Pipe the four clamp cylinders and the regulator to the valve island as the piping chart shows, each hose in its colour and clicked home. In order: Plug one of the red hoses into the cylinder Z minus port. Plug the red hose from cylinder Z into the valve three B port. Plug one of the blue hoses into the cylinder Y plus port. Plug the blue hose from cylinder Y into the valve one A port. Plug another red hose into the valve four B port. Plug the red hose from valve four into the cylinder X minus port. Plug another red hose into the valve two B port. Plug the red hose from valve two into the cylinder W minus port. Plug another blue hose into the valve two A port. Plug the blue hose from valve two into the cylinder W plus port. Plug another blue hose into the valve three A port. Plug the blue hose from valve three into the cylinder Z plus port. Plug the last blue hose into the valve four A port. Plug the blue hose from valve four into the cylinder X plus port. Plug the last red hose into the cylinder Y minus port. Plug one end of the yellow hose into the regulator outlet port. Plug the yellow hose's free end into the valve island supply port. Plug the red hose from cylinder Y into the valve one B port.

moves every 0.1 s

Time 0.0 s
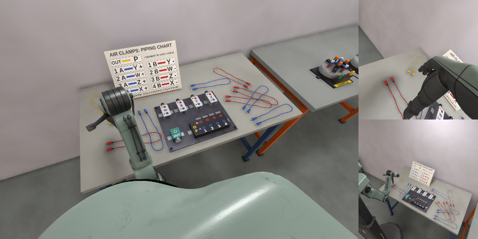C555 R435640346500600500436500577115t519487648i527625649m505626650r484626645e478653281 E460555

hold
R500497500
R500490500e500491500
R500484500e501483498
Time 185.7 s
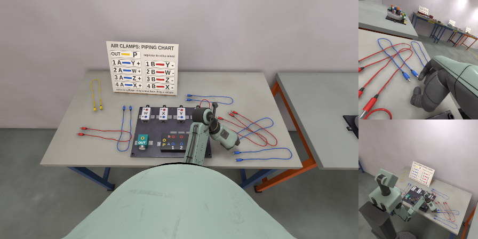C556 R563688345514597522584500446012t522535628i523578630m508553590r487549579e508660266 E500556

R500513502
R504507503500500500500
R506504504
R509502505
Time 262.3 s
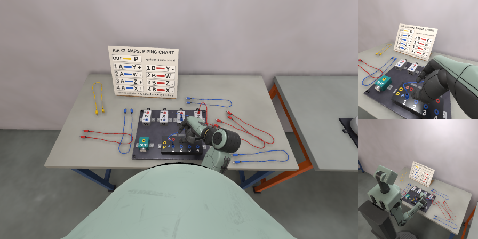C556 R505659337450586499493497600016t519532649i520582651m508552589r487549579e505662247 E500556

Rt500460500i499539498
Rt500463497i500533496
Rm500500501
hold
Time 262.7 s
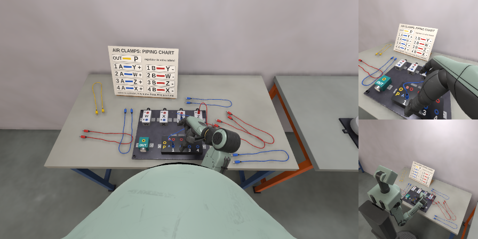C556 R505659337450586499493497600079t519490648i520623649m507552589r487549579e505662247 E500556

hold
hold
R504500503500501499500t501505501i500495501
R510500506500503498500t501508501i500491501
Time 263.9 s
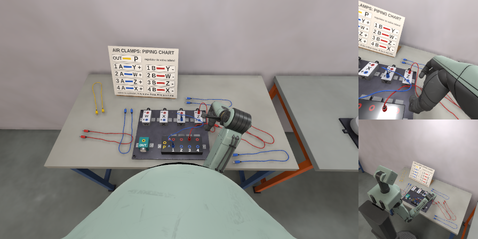C556 R540659360473596509528499596034t521518639i521592636m508552590r487549579e516659265 E500556

R546494530498511492500i502491491
R546496531497511492500t501505493i502491496
R546498531497511492500t501508497i501494499
R546501531497512492500t500510498i500495500
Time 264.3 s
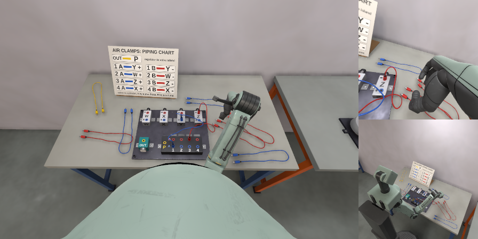C556 R559658371483598508542500591024t522525629i523583630m508552590r487549579e525654279 E500556

R544504529497511492500t500508499i500496500
R539507526497510493500t500502500i500496500
R533511522497509494500t500501500
R527514518498507494500t500501500
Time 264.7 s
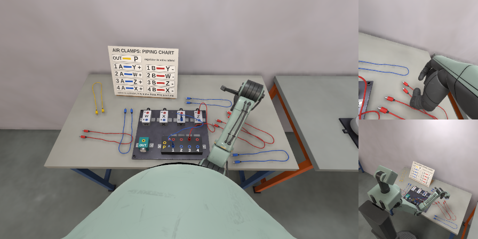C556 R578662384493600503556501583015t522532629i523579630m508552590r487549579e530648289 E500556

R520519514499506495500t500503500
R514522510499504497500t500501499i500497499m500500499
R510525507499503498500t500505498i501493498m500500497r500500498
R508526506500503498500t500500501i500500501m500501500r500500501
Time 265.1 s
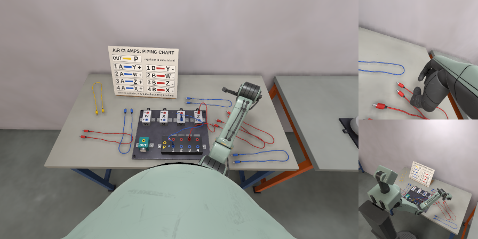C556 R585672388497600501561501579009t522535627i524574629m508552588r487549578e531646292 E500556

R507525505500502498500t500500501i500502501m500500501
R507523505499502498500t500499501
R506520504
R505516503500502499500
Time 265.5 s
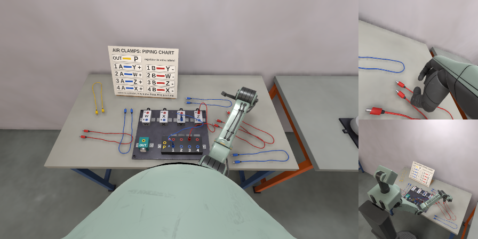C556 R588681390499600500563501578011t522535629i524578631m508552590r487549580e531646292 E500556

R503511502
R501506502500500499500
R501503501500500499500
hold
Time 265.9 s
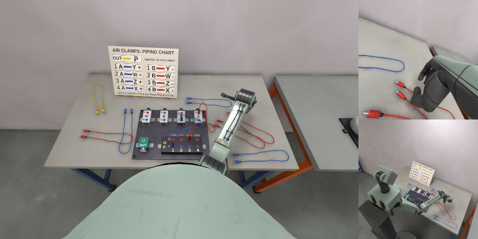C556 R589684391500600500564500577011t522535629i524578631m508552590r487549580e531646292 E500556

hold
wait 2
R497502502
R494506504
R490511508
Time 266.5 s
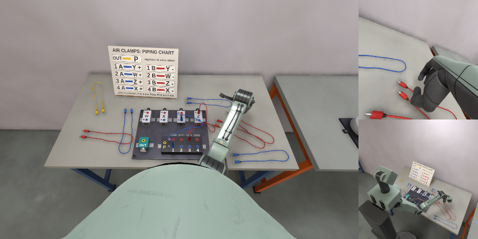C556 R587686392500600500564501577011t522535629i524578631m508552590r487549580e531646293 E500556

R486515511
R484518513
R485519512501499500500
R489518509
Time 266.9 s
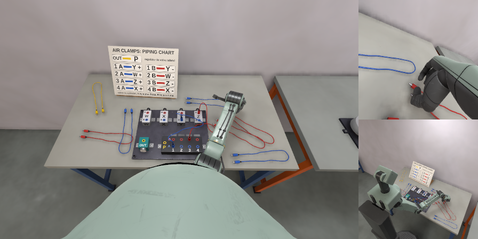C556 R581693397500600500563500577011t522535629i524578631m508552590r487549580e528646294 E500556

R494516504
R499512500
R502508498
R504505496
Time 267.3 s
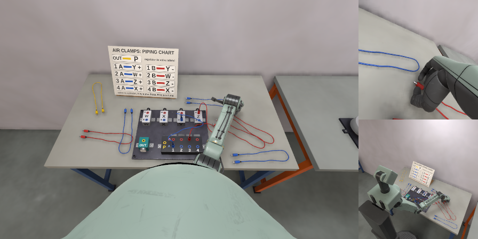C556 R580699398500600500563500577011t522535628i524578631m508552590r487549580e527646294 E500556

R504503496
R503502498
R502503499
hold
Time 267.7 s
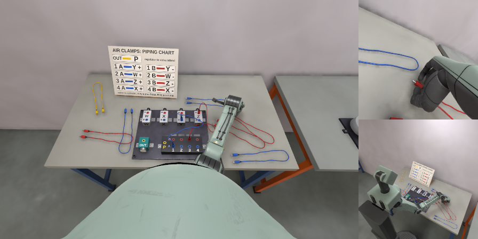C556 R582699397499600500563500577011t523535628i524578631m508552590r487549580e528646294 E500556

R500502499t499499501
hold
hold
R500503499t499498502
R500504499
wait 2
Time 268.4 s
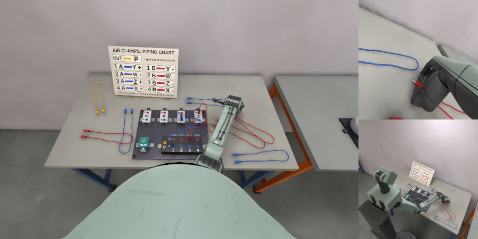C556 R582699397499600500563500577010t522535628i524578631m508552590r487549580e528646294 E500556

Rt500502501i500496500
Rt500504501i500495500
Ri500495500
R500504499500500499500i500495500
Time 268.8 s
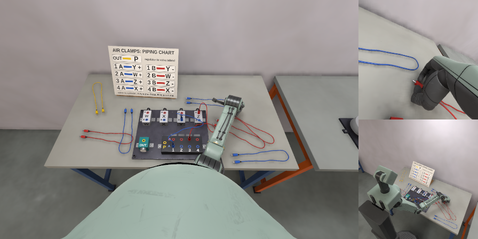C556 R582699397500600500563500577004t523540628i524573631m508552589r487549580e528646294 E500556

Ri501495500
Rt499501501i501495500
Rt499501501i501495500
Rt499499500i500498499
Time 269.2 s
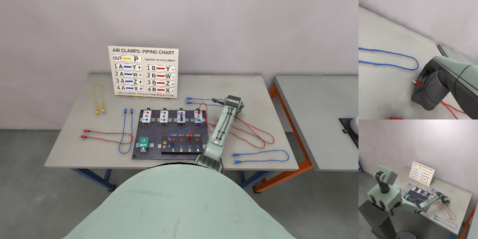C556 R582699397500600500563500577000t523541629i525569631m508552589r487549580e528646294 E500556

Rt500503498i501495497m500500497r500500497
Rt500507496i501492495m500500496
Rt500509496i501492495r500500496
Rt500509497i501491496m500500496r500500496
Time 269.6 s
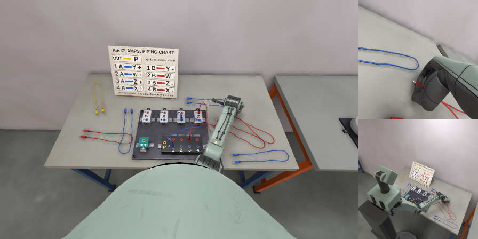C556 R581700397500600500563500577000t523541627i525568630m508552586r487549576e528646293 E500556

R501501499m500500496
R501497499r500500497
R500491500t501509496i502490495m500500496r499500497
R500484500t501506497i502493496m500500496r499500497
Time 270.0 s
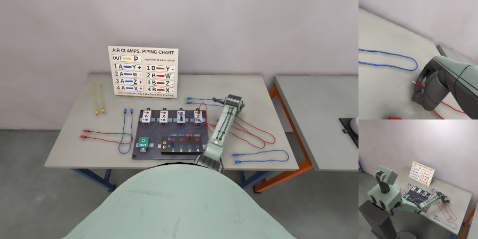C556 R581697397500600500563500577000t523542628i524568631m508552581r487549572e527646293 E500556

R500482500t501503499i501496498r500501497
R500486500m500500497r500501497
R500492500m500501497r500501497
Rr500501498
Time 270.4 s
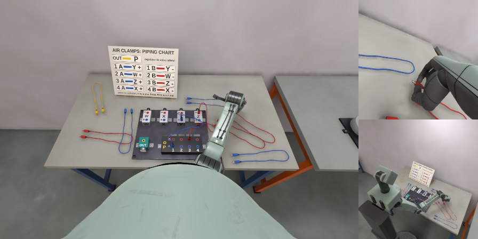C556 R582692397500600501563499577000t523541628i525568631m508553577r486550569e528646294 E500556

hold
hold
hold
R500495500
R500489500
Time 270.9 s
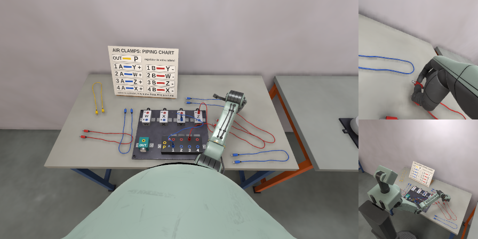C556 R582690397500600500563500577000t523541628i525568631m508553576r487551568e528646294 E500556

R500481500501499501500
R500472499502499502500
R501459497504498503500
R502449496506497504500t500504498m500501500r500501499
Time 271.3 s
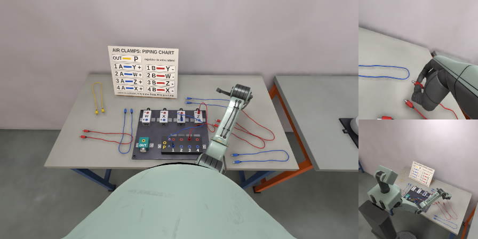C556 R582678396498600504562498578000t523541628i525568631m508553576r487551568e529645294 E500556

R503442495507495506500t501506498i501494497
R503437494509494507500t501507497i501493496
R503435494510494508500t501508497
R503434493510493510500t501509496i502491495
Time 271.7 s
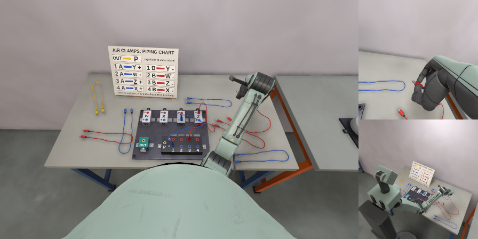C556 R582647394486597519555492583000t523541628i524568631m508554576r486552567e536643295 E500556

R504433493511492510500
R504434493511492510500
R504434494510492510500t501511495i501489494
R504433494510492511500
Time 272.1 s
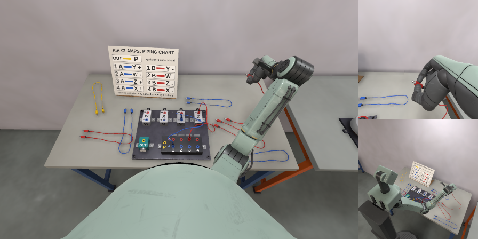C556 R583618391469590532547485587000t523542628i524568631m508554576r486552567e549634298 E500556

R504433494510491511500
R505434494510491511500
R505435494509491511500
R504436494509491511500
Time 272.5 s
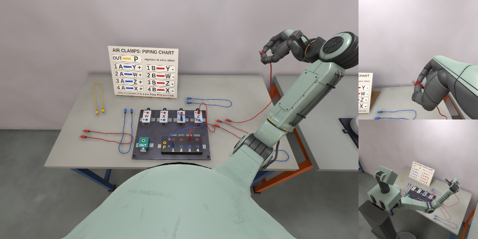C556 R584592389454580538538480590000t523542628i524568631m508554576r486552567e563620301 E500556

R503441495508493510500t502509496i502491495
R502447496506494508500t502510496i502490495
R502453498504495505500t502509496i502491495
R501459499503497504500t501506498i501494497m500500499
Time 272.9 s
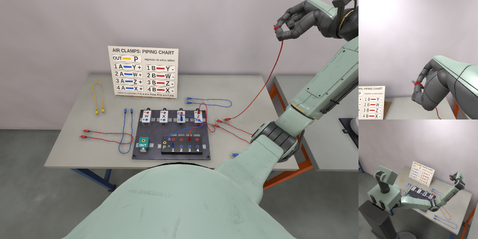C556 R585565388440570540532475592000t523542628i525568631m508554576r486552567e573606303 E500556

R500465499t501505498
R500469500
R500469500501500500500i501495497
R500468500
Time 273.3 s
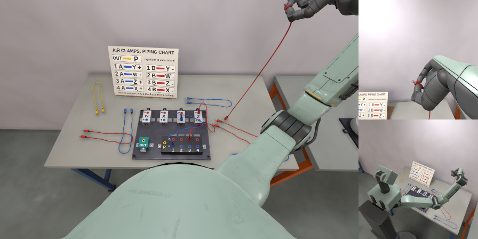C556 R585551387439568540531474591000t523541629i524568631m508554575r486552567e577595306 E500556

R500465500
R500462500
R499460500
R499459500
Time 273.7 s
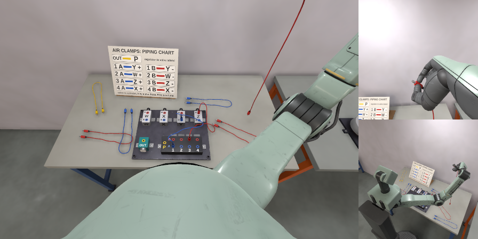C556 R585533388439568540531475592000t523541629i525568631m508554575r486552567e580581308 E500556

R499459500
R500461499
R500467499
R500473500
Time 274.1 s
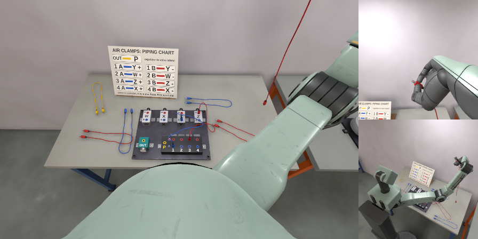C556 R585519387439568540531475592000t523541629i525568631m508554575r486552567e582565310 E500556

R499481500
R499489500
R500495500
hold
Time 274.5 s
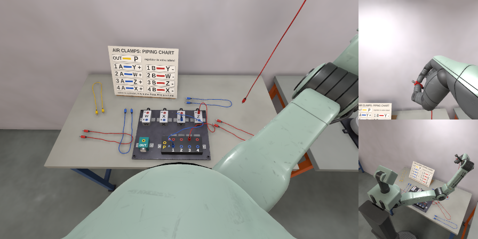C556 R585513387439568540531474591000t523541629i525568631m508554575r486552567e582560310 E500556

R500500500
hold
hold
hold
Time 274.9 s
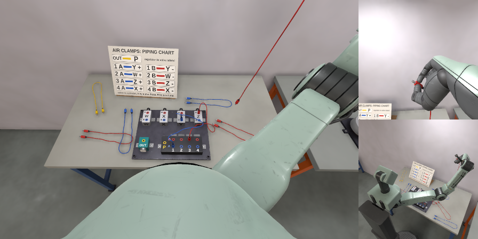C556 R585513387439568540532474591000t523541629i525568631m508554575r486552567e582560310 E500556

hold
hold
hold
hold
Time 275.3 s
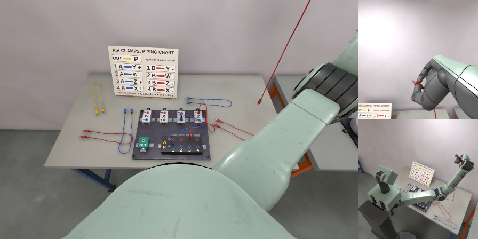C556 R585513387439568540532474591000t523541629i525568631m508554575r486552567e582560310 E500556

hold
hold
hold
hold
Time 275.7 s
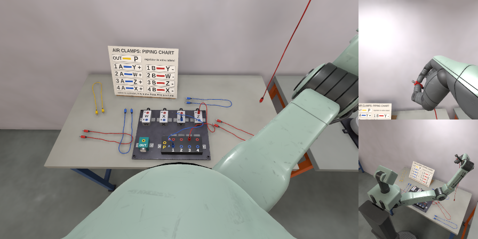C556 R585513387439568540532474591000t523541629i525568631m508554575r486552567e582560310 E500556

hold
hold
hold
hold
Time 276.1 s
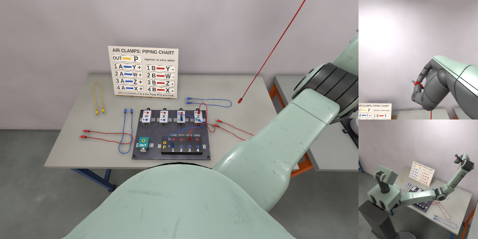C556 R585513387439568540532474591000t523541629i525568631m508554575r486552567e582560310 E500556

hold
hold
hold
hold
